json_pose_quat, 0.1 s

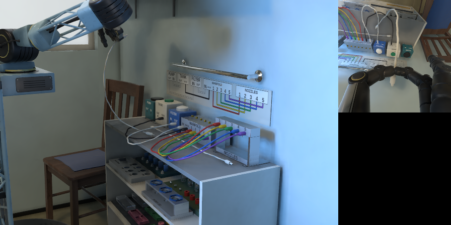R 518 16 434, 48 -1 -88, -2 100 -2, 0, tips 0 -11 158, 30 95 177, 0 7 160, -30 94 176. Camera -270 -1702 491, 52 83 -21, 85 -53 0
{"arm": {"position": [0.518, 0.016, 0.434], "rotation": [0.249, -0.011, 0.968, -0.008], "gripper": 0.000, "thumb": [0.000, -0.011, 0.158], "index": [0.030, 0.095, 0.177], "middle": [0.000, 0.007, 0.160], "ring": [-0.030, 0.094, 0.176]}}

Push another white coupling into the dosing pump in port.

{"arm": {"position": [0.521, 0.054, 0.394], "rotation": [0.190, -0.034, 0.981, -0.010], "thumb": [0.000, 0.008, 0.145], "index": [0.030, 0.094, 0.177], "middle": [0.000, -0.022, 0.138]}}
